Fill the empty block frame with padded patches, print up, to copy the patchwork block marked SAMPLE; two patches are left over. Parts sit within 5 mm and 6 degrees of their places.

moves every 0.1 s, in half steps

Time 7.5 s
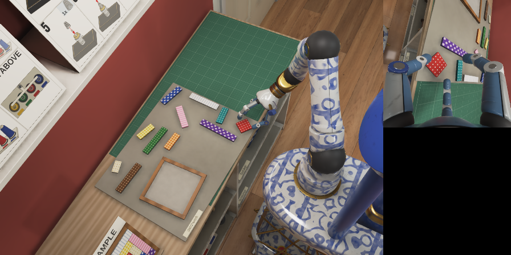C560 R528847457430565470436462567070t500457647i537521647m463521647e577732442

R481510494
R478522494
R481532494
R489528497500502500500
R497520499
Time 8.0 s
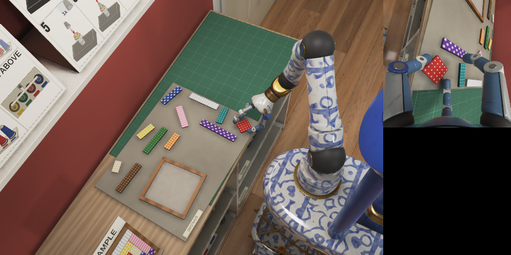C560 R523853455431565470436463567070t500457647i537521647m463521647e574736445

R500514500
R500510500
hold
hold
hold
R498504501499500498500t500504500i496497500m504497500
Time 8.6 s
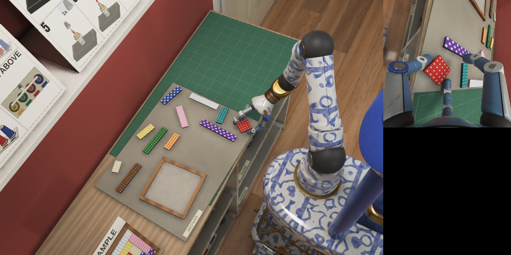C560 R523855455431566470436463568069t500458646i537521647m464522647e574737447

R499504503497500499500
R499504503t500504500i495497500m504496500
R500504500t500504500i495498500m503497500
Rt500502500i496498499m503497499
Rt500502500i496498499m503497499
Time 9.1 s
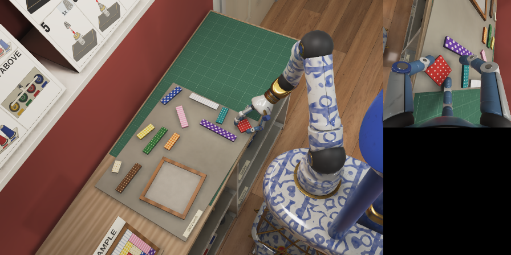C560 R523855455431565469436465568056t500464646i531518647m470519646e574738447

R498502501t500502500
hold
Rm502497500
Rt500502500
R500500500
R497492499
R495480496500498500500
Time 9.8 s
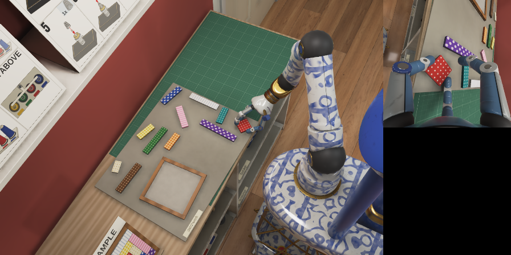C560 R523855455431565469436465568054t500464646i529517646m470519647e574738447

R483466484500494500500
R465460469500488500500
R444464451502482499500
R430470438500478500500
R424478430501476502500
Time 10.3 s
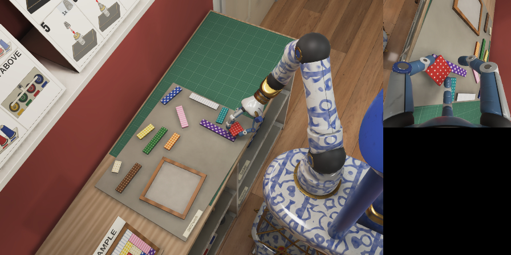C560 R512846445435566462428465560054t500464647i529517646m470519647e569731439

R420484427501476502500
R420490427501476502500
R420492427501474502500
R420494427501474502500
R420496427500476500500
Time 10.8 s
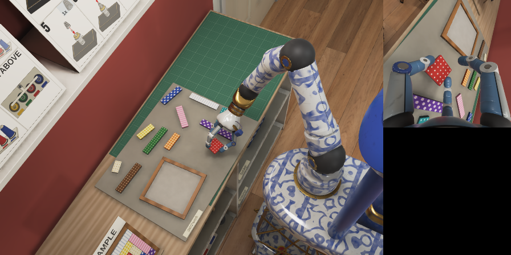C560 R493844428444566450418464544054t500464647i529517646m470519647e557731434

R418500428500476500500
R418502428501476502500
R418504428501476502500
R421506429501476502500
R421510429499476503500
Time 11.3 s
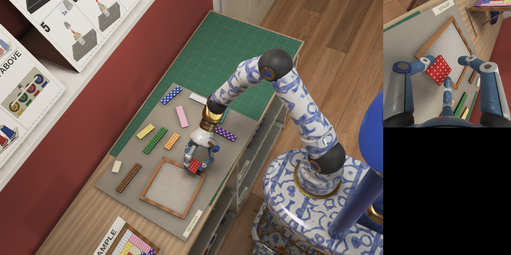C560 R470844406458566438410463522054t500464647i529517646m470519647e542737431

R424514434499478503500
R437518446501482502500
R451520456501486502500
R469518471501492502500
R484516488501496502500
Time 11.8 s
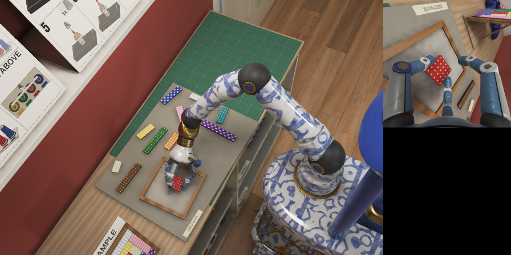C560 R456849393468566432408463508054t500464647i529517646m470519647e528746427

R495510496
hold
hold
hold
hold
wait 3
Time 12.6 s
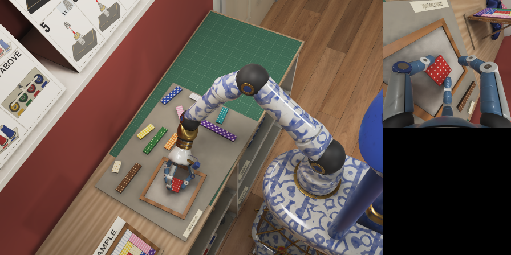C560 R455850392468566432408462507054t500464647i529517646m470519647e527747428

R489502501497504495500
R482506501495508491500
R487512500
R496514500
R500512500
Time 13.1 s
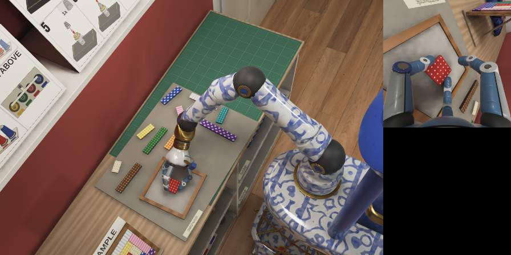C560 R452852392468565431407466511054t500464647i529517646m470519647e525750427

R500508500
R501506502e495502496
R501504502
hold
hold
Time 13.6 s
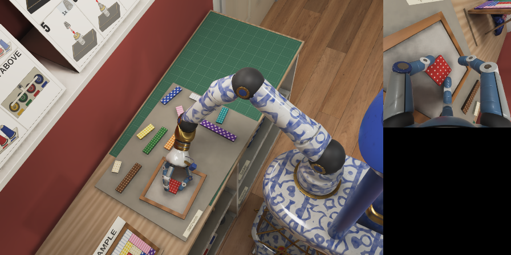C560 R452854392468565431407466511054t500464647i529517646m470519647e524750427

hold
hold
R500500500
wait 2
Rt500501500m501499500
R499498498t500501500m501500500
R499496498t500499500i501501500m499500500
R500492500t500498500i502501500m498501500
R500488500t500497500i503502500m497501500
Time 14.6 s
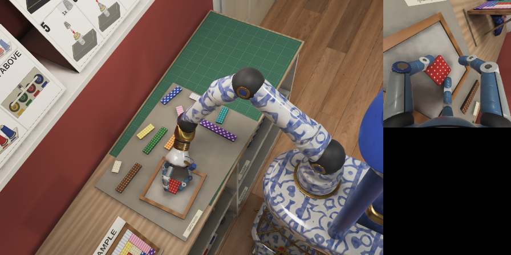C560 R452853392468565432407466511057t500462647i530517646m469520647e524750427

R500482500t500497500i503502500m497501500
R498474501500502500500t500496500i506503500m495502500
R495466503500506500500
R480462509502516499500i504502501
R463462515504526498500t500499500m498500500
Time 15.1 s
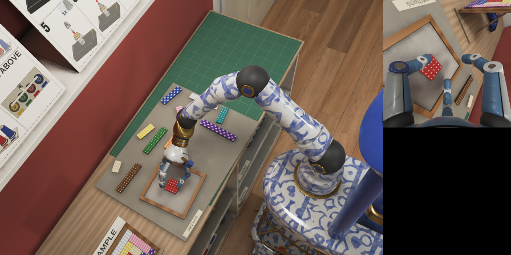C560 R449845393463566435408466518068t500458647i536521646m464522647e527745425

R455470518504534498500t500499500i502501500
R452480521504538500500
R451488522506538499500
R451492519505538497500
R451496519505538497500
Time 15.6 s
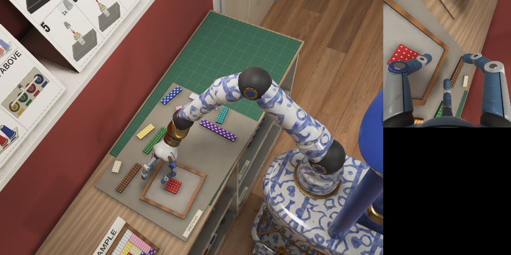C560 R436841398446569452417467546069t500457647i537521646m463521647e528741420

R451496522505540497500
R449498523505540497500
R449500523504540498500
R451502522504538498500
R451504522505538497500
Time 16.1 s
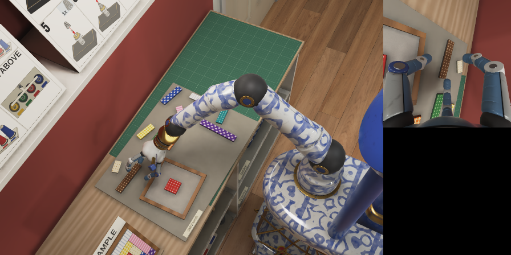C560 R422841405435572475437467570069t500457647i537521646m463521647e524742414

R448506521504540495500
R448508521504540495500
R449510523504540495500
R450510525503540496500
R452512524503538496500
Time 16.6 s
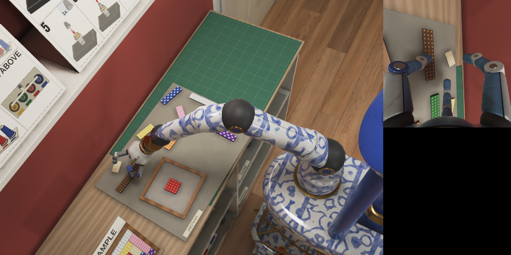C560 R410843410434575496460469586069t500457647i537521646m463521647e515747397

R453512523503536496500
R459512520504532498500
R466514516504526498500
R479516511504518498500
R488514504503510501500
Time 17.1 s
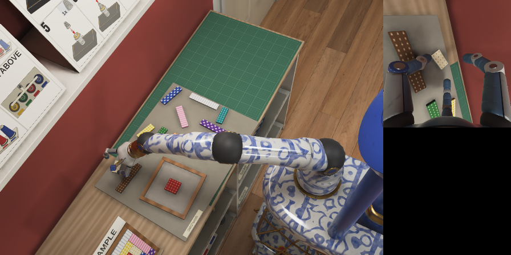C560 R401847415438577513481469593069t500457647i537521646m463521647e507760379

R495508503503506501500
hold
hold
hold
hold
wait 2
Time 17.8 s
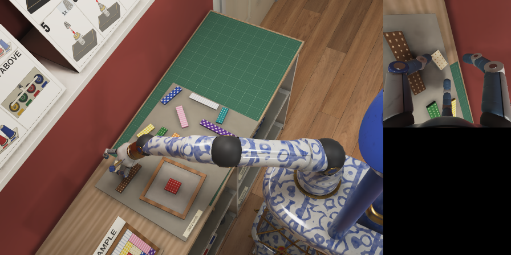C560 R400847415438577515483468593069t500457647i537521646m463521647e506762378

R489502501498500501500
R479508502
R472518504498500501500
R472524504
R482524501
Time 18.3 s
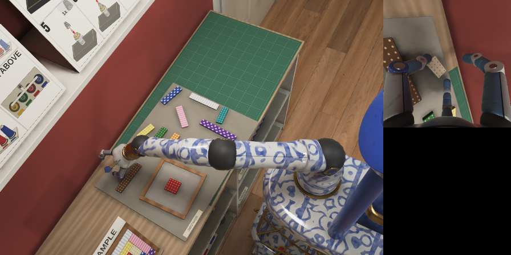C560 R395851416438577514483469593069t500457647i537521646m463521647e503769379

R494518501
R500512500
R500508500
R500506500
hold
hold
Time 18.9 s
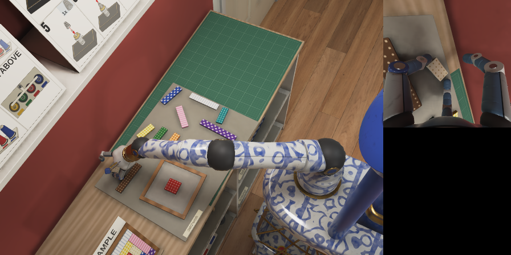C560 R394854416437576514483469594069t500458647i537521646m463521647e502771380

R500504500498502501500t500505500i496498500m504497500
hold
R501506502t500505500i496498500m504497500
R500506500t500504500i496498500m503497500
Rt500501500i499500500m501498500
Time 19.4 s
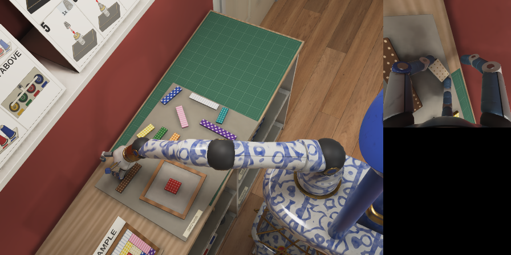C560 R394854416437576514484470594058t500464646i533519646m469519647e502771380

Rt500503499i497498499m503497499
hold
Ri497498500
Rt500502500
hold
R500500500
R501492502499498498500
R502482499
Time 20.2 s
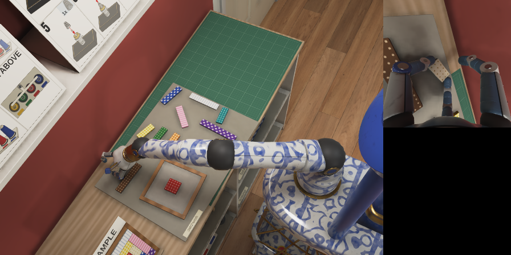C560 R394854416437577514484470594054t500465646i529517646m470519646e502771380

R511468492500490500500
R524460482500482500500
R538462477500472500500
R544474472500466500500e531434540
R546480468500464500500e532442546
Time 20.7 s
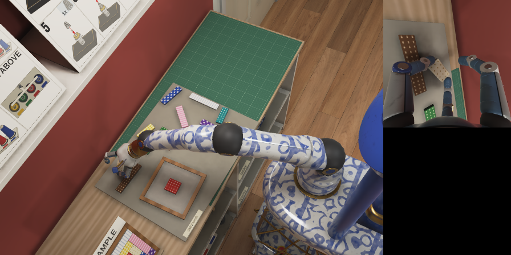C560 R401846411435576503467469589054t500465646i529517646m470519646e508757386

R548486467499462498500
R549488469499462498500
R549490469499462498500
R549492469499462498500
R549496469497462499500
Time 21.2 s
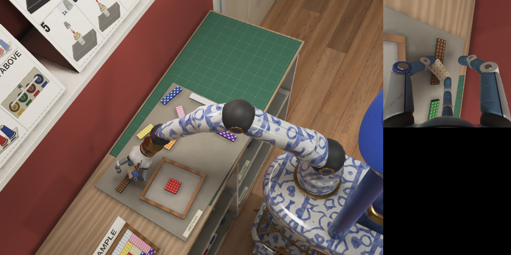C560 R414843403438577483440468574054t500465646i529517646m470519646e516746398

R549498469498462501500
R549498469500462500500
R549500469499462498500
R550502471499462498500
R550504471497464499500e508492511
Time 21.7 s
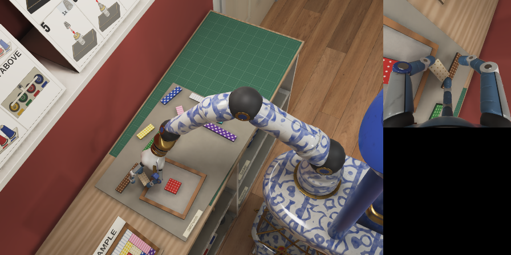C560 R425843395446577466421468553054t500465646i529517646m470519646e521742405

R550506471497464499500
R549506469500462500500
R548508472500462500500
R548512472500464500500
R547514473499466498500
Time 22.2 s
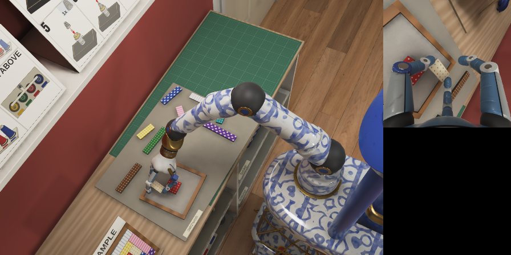C560 R440845386461577449408467522054t500465646i529517646m470519646e522741407

R540516476499470498500
R532518483499476498500
R521520489500484500500
R511518492500490500500
hold
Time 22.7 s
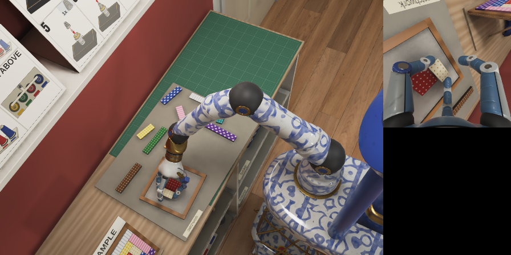C560 R447850382471577443406467505054t500465646i529517646m470519646e521743408

R502502499
hold
hold
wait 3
R496504497498502496500
R494508497497506495500
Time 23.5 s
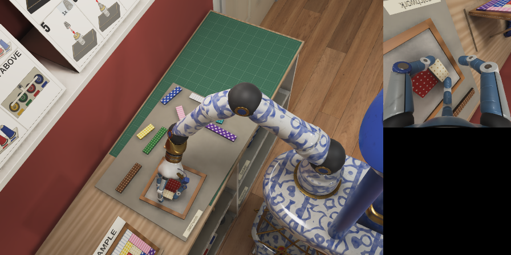C560 R448851381472577442405469504054t500465646i529517646m470519646e520743408

R496510497
R500510500499502498500
R501508502
R500504504
R502504504
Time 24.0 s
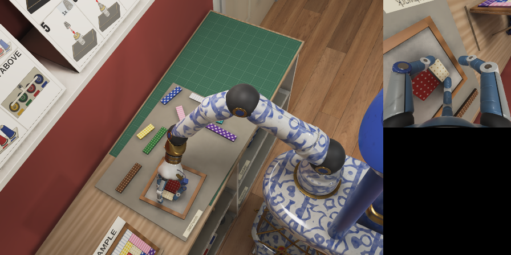C560 R447853382472577442405471507054t500465646i529517646m470519646e519745409

R501506502
R500506500
R500504500
hold
R500502500
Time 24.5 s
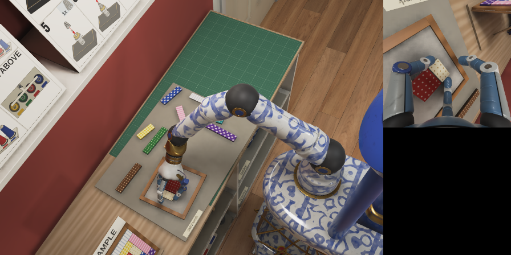C560 R447854382472577442405471507054t500465646i529517646m470519646e519746409

Rt500503500m502495500
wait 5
R501500497t500501500m501498500
Rt500500499m501500500
R499498498t500499500i501501500m499500500
R499494498t500498500i502501500m498501500
R500488500t500498500i503502500m497501500
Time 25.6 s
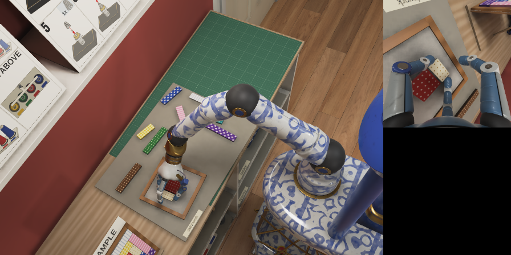C560 R447853381472577442405471507057t500463647i530517646m469520647e519745409

R500482500t500497500i503502500m497501500
R499474503500502500500t500492500i508504500m493503500
R498466508500506500500t500487500i512507500m488505500
R492464523500518500500t500484500i515509500m485508500
R487466534500530500500t500486500i514508500m486507500
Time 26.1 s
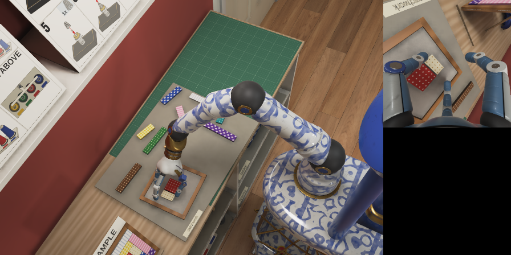C560 R446846384467577445406471515087t500448647i544525646m456526647e522741408

R484474543500536500500t500491500
R482480546501538502500e518480495
R482486546501538502500
R482490546502538499500
R483494548502540499500
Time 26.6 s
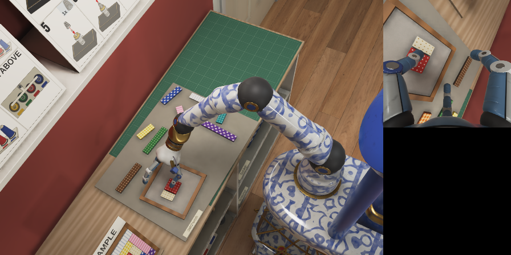C560 R440841397451577459416470546101t500441647i551529646m449530647e527736407

R482494546501540502500
R484494545501540502500
R484496547503538501500
R484496547503538501500
R483498548502540499500
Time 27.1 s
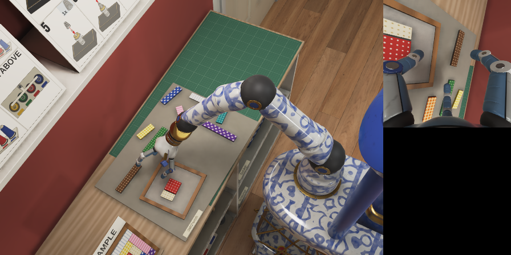C560 R436840410439577479437469572101t500441647i551529646m449530647e529734408

R484498547502540499500
R484500545503538501500
R484500545503538501500
R484500547502540499500
R484500547502540499500
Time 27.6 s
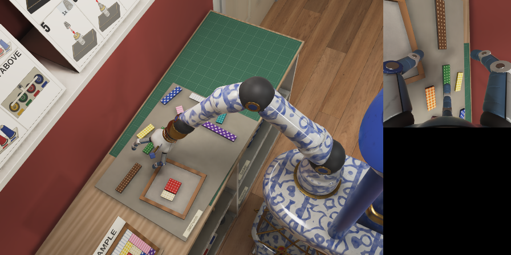C560 R431841423436577502466469589101t500441647i551529646m449530647e528735407

R484500547503540501500e486510483
R483502548503540501500e476514460
R483504548502540499500e462520425
R483502548502540499500e452530399
R485502549503540501500e450544391
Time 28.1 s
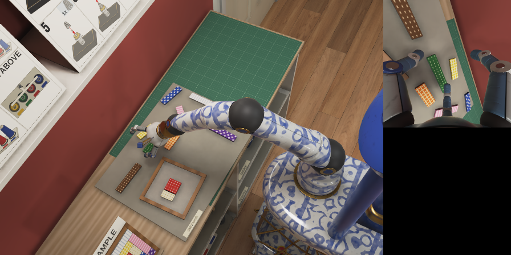C560 R427842436441577524499469595101t500441647i551529646m449530647e520740393

R487504548503540501500
R487506548503540501500
R487506548504540500500
R486508546504538500500
R489508538503532501500
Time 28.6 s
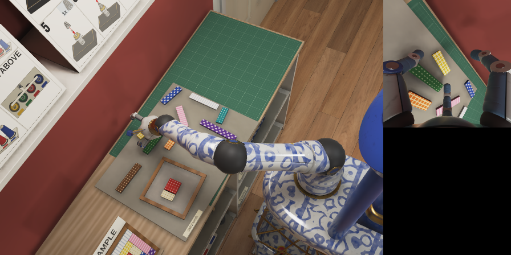C560 R424844448453577543530469590101t500441647i551529646m449530647e509758372

R491512530503526501500
R495512521502518499500
R498512513502510499500
hold
R501502502
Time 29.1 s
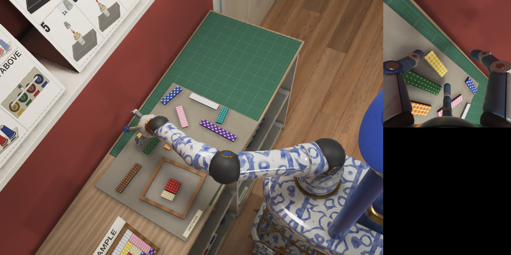C560 R423846452458577548540468586101t500441647i551529646m449530647e505769369

hold
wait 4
R496504509
R491508516499498503500
R487520523499496503500
R488528520498494501500
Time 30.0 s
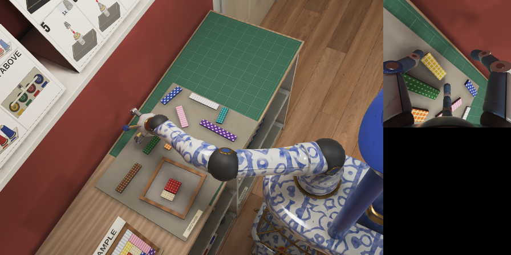C560 R422848454457576548540469586101t500441647i551529646m449530647e503770372

R493528513
R497520504
R500512500
R500508500
hold
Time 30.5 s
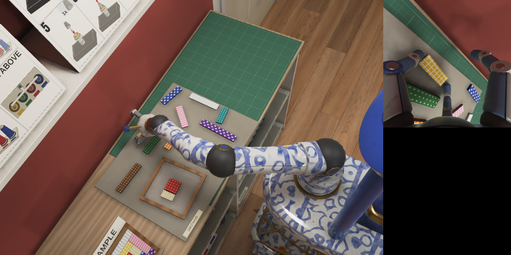C560 R421853456456577546538469587101t500442647i551529646m450530647e502772375

R500506500
Rm499499500
Rt500499500
Rt500505500i497498500m502497500
Ri495497500m504496500
hold
R500506500501500502500i496498500m504496500
hold
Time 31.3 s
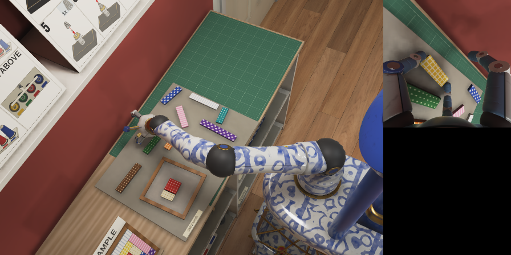C560 R420853456455577546538470587091t500446646i546526646m454528646e502772375

R501506502500500500500t500501500
Rt500502500
Rt500499500i498499500m501498500
Rt500502500i495497500m504496500
hold
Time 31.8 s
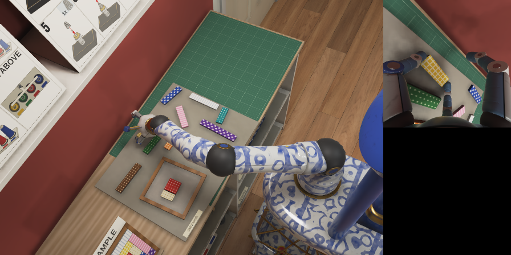C560 R420853456455577546538470588086t500447646i543524646m456527646e502772376

Rt500503500i496498500m504496500
R501502502
R501494502m502497500
R503482496t500502500i501500500
R510468481502498499500
R520458462502494499500i501501500m501498500
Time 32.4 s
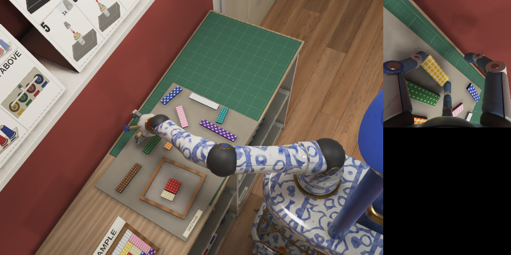C560 R421850454455577546537470588084t500447646i540523646m457526646e504769374

R534460436500490500500t500501500
R542468418499488498500e544428451
R548478408501486497500e549432451
R549486405501486497500i501500500e553434460
R551490404499486498500e556434472
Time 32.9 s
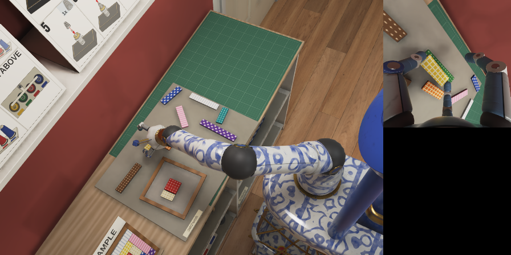C560 R432842434450576541528469591085t500447646i541524646m457526646e515750364

R549494405499486498500
R549500405501484497500
R552502406501484497500
R552504406499486498500
R549508405499486498500
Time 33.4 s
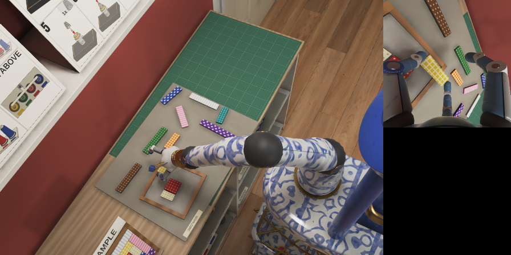C560 R445842409445576535515468594085t500447646i541524646m457526646e530734365

R548514408501486497500
R547516414502486499500
R540520426500488500500
R530522443499490498500
R518522465
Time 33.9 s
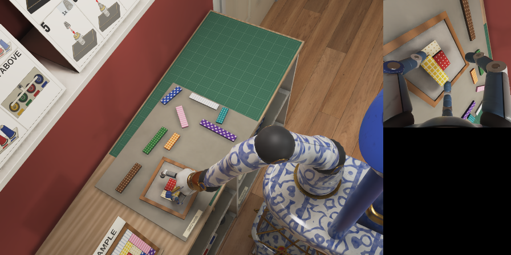C560 R456846389442576529505467594085t500447646i541524646m457526646e535730365

R508518482
hold
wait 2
R500500500
hold
hold
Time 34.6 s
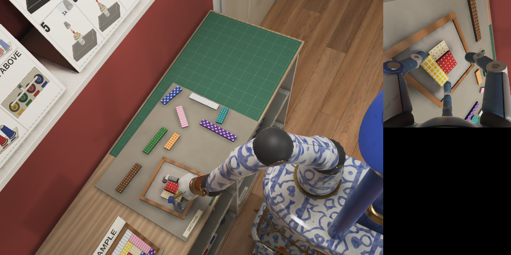C560 R457849386443577529504468595085t500447646i541524646m457526646e534731364

R502504499495502503500
R502506499491504505500
R500508500493502504500
R499508498496500502500
R498508501
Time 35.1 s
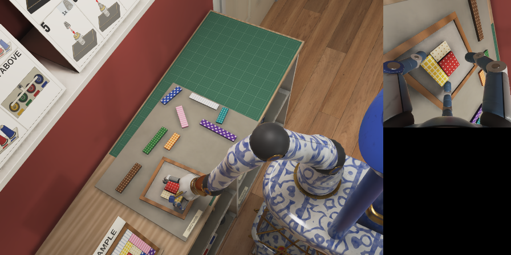C560 R457851386441576526506472596085t500447646i541524646m457526646e533731368

hold
R498504501
R498506501
R498506501
R500506500
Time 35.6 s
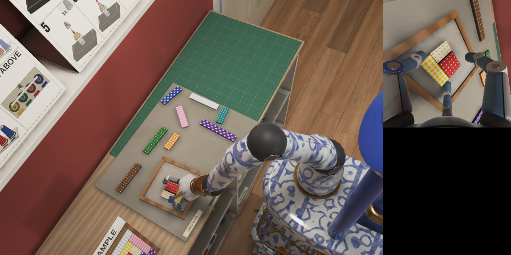C560 R456852386441577526506472596085t500447646i541524646m457526646e531732368

hold
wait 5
R500498500t500501500m500499500
Rt500501500m500500501
R498496501t500499500i501501500m499501500
R498494501t500498500i502501500m499501500
